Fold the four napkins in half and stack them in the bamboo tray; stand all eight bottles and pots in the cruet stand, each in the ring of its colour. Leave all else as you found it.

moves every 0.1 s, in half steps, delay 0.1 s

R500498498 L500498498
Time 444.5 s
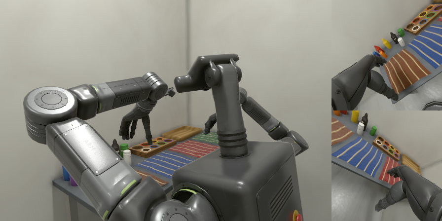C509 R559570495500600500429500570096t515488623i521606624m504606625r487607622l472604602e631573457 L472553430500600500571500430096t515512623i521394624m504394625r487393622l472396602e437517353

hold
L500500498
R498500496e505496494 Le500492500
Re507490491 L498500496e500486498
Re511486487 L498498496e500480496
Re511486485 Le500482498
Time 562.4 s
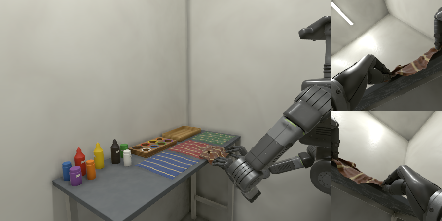C509 R592614548413507550494400503000t515543625i522549625m504549626r488547622l473549609e702603507 L564614511430507571505600495000t513457625i522450626m506451627r488453621l473451610e568587423

R500480502497500494500 L496480502494500495500
R498470504495500492500 L496470502493500493500
R497462506495500490500 L494464503491500491500
R495462506493500489500 L492462503491500491500
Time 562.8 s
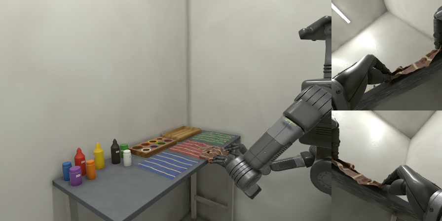C509 R591609549414513549489401506000t515543625i522549625m504549626r488547622l473549609e706603506 L563609511431513571509599491000t513457625i522450626m506450627r488453621l473451610e564584420

R496462504493500489500 L492462505491500491500
R494462505493500489500 L492462505491500489500
R494462505493500487500 L491462507489500489500
R493462507493500485500 L490462505489500489500
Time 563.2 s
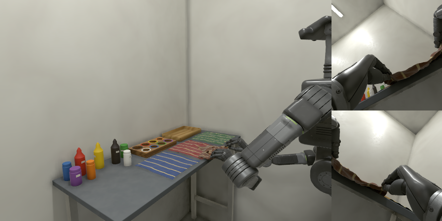C509 R590602550416523548480403512000t515544625i523550626m504549626r488547622l473549609e709603504 L561602513432524570516597483000t514457625i522450626m506450627r488453621l473451610e560580416

R491462509491500485500t504535482 L489462507489500489500e475474492
R491462509491500485500 L487462507489500489500
R489462511491500487500 L487464509487500489500
R489464511491500485500 L487464509487500489500
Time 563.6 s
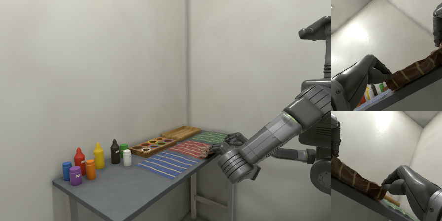C509 R588595552418534547470406517000t515545625i523551626m504549626r488547622l473549609e708604498 L559595514434535567524594475000t513456625i522450626m506450627r488454621l473451610e555575414

R487464511491500485500 L487464511489500489500
R487464511491500485500 L485462511489500489500
R487464513493500487500 L485466511489500489500
R487468513493500487500 L485468509489500489500
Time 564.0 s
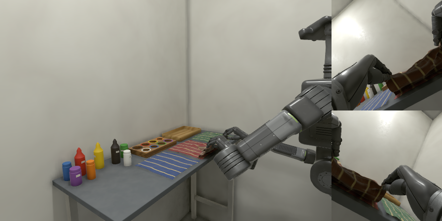C509 R586590553422543545462410522000t515545625i523551626m504549626r488547622l473549609e700605490 L556590515437543564530590469000t513456625i522450626m506450627r488454621l473451610e552570413

R489472511495500490500 L487474509491500491500e484476501
R493480509495500492500 L491480507493500493500
R495486508 L495486506496500496500
R498494504498500498500
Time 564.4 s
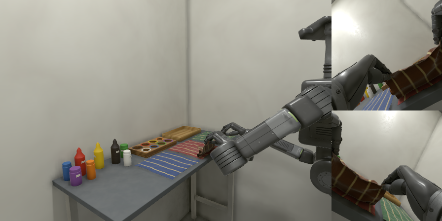C509 R584586555424549543457413524000t515545625i523551626m504549626r488547622l473549609e692605486 L555586517439550562534587464000t513456625i522450626m506449627r488454621l473451610e549567413

hold
hold
hold
hold
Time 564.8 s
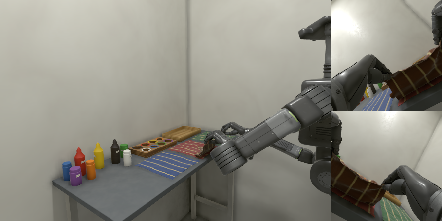C509 R584586555425550543457413525000t515545625i523551626m504549626r488547622l473549609e691605486 L554586517439550562535587465000t513456625i522450626m506449627r488454621l473451610e549567413

hold
hold
hold
Re507502509
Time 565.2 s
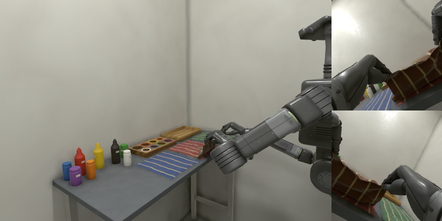C509 R584586555425550543457413525000t515545625i523551626m504549626r488547622l473549609e691605486 L554586517439550562535587465000t513456625i522450626m506449627r488454621l473451610e549567413

Re514502521
Re520502530
Re520500530
Re520500530
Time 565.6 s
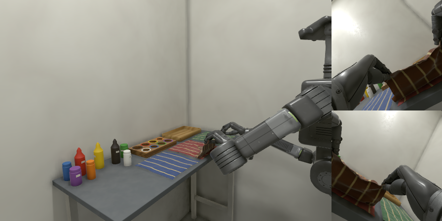C509 R584586555425550543457413525000t515545625i523551626m504549626r488547622l473549609e695605490 L555586517439550562535587465000t513456625i522450626m506449627r488454621l473451610e549567413

Re518500530
Re516500527
Re516498527
R500494502498500498500e514498529 L500494502498500500500
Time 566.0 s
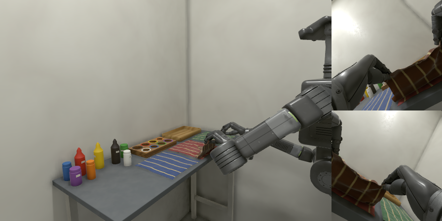C509 R584586555425550543457413524000t515545625i523551626m504549626r488547622l473549609e698605496 L554586517439550562535587465000t513456625i522450626m506449627r488454621l473451610e549567413

R498486504496500496500e507496535 L498486504496500498500
R495472510497500494500e496496542 L493472509495500494500
R491458515493500489500e486494551 L489458513491500491500
R488448517491500485500e476488564 L486448517487500489500
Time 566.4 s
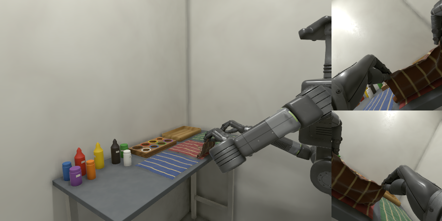C509 R583582557427554542453416527000t515545625i523551626m504549626r488547622l473549609e697604503 L553582518441554560538584461000t513455625i522450626m506449627r488454621l473451610e548564414

R488440519491500485500e473482580 L486442519487500487500
R488442519491500483500m501489494e472476588 L486442519487500487500
R488442521491500483500e465472583 L488442519487500487500
R486440519491500485500e457468575 L486440519487500489500
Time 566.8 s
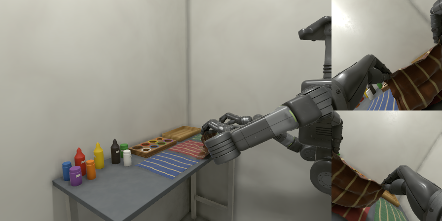C509 R581571560433564538444423532000t516546624i523552626m504549626r488547622l473549609e692600519 L551571521446564555545577454000t513455625i522449626m506449628r488454621l473451610e544557417

R486442519491500485500e452466564 L486440519487500489500
R486442519491500485500 L486442519487500489500t506465482
R486442519491500485500 L486442519489500487500
R486442519491500485500 L486442519489500489500
